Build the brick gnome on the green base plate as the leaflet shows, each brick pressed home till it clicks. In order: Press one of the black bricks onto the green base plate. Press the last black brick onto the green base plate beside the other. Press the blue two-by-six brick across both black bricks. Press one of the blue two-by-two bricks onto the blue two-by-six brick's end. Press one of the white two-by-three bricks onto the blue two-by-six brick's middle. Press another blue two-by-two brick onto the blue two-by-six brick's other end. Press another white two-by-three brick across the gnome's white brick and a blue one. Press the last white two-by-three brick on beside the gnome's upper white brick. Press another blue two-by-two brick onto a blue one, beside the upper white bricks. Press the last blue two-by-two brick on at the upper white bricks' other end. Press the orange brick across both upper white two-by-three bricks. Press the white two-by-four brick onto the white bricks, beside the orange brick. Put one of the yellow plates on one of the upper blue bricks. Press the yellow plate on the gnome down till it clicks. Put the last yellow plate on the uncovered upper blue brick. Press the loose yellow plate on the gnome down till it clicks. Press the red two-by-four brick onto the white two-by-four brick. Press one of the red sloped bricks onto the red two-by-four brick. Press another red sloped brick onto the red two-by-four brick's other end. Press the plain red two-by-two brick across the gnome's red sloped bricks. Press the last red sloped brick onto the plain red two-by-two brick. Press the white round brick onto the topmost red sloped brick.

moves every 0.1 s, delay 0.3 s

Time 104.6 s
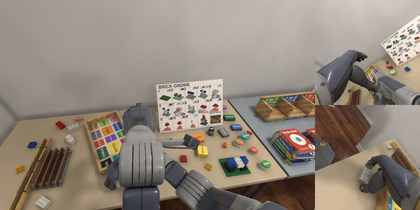C540 R458683329500600499419500441065t515507624i524586625m506586625r490541566l479539560e530618294 L492590331493590543515543411096t515512623i521394624m504394625r487393622l472396602e498617239

Rt500505500i500495500m500495500
Rt500504500i500495500m500495500
Rt500504500i500495500m500495500
Rt500504500i500495500m500495500
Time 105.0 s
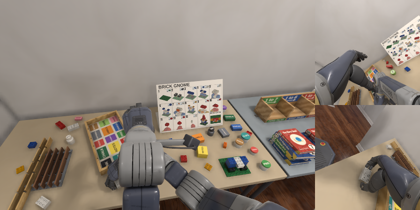C540 R458683329500600499419500441053t515513624i524581625m506581625r490541566l479539560e530618294 L492590331493590543515543411096t515512623i521394624m504394625r487393622l472396602e498617239

Rt500499500i500495500m500495500
Rt500504500i500499500m500499499
Rt501512499i500497500m500497499r500500498l500501498
Rt501519497i499495499m500495498r500500497l501500497
Ri499493499m500493498l501500497
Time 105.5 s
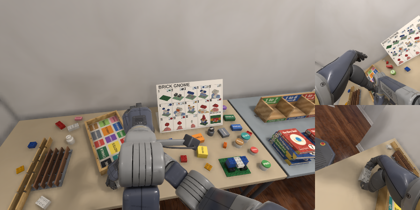C540 R458683329500600499419500441045t515515624i524575625m506575626r490541566l479539560e530618294 L492590331493590543515543411096t515512623i521394624m504394625r487393622l472396602e498617239

Rt501518497i499490498m500490498r500500497l501500497
Rt501517497r500500497
Rl500500498
Rr500500497l500500498
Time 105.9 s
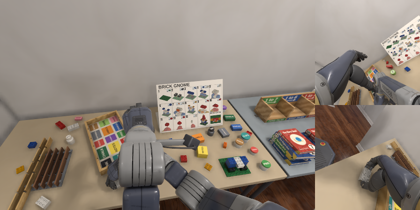C540 R458683329500600499419500441043t515518624i523576626m506576625r490540563l479539557e530618294 L492590331493590543515543411096t515512623i521394624m504394625r487393622l472396602e498617239

hold
Rr500501497l500501498
R500498499
R502490499
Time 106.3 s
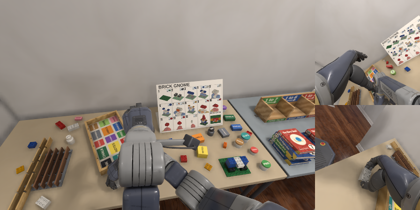C540 R458683329500600499419500441043t515518624i524575625m506575625r491540559l479539554e530618294 L492590331493590543515543411096t515512623i521394624m504394625r487393622l472396602e498617239

R506483500500502500500r499501499l500501499
R517481502500505500500
R530484503500509500500
R541487504500514500500r500501499l500501499
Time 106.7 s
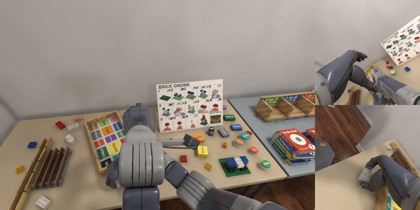C540 R459680329500600499419500442043t515518624i524575625m506575625r491541557l479540552e530618294 L492590331493590543515543411096t515512623i521394624m504394625r487393622l472396602e498617239

R548489505500517500500
R548491505500517500500
R546493506500518499500
R543494506500518499500
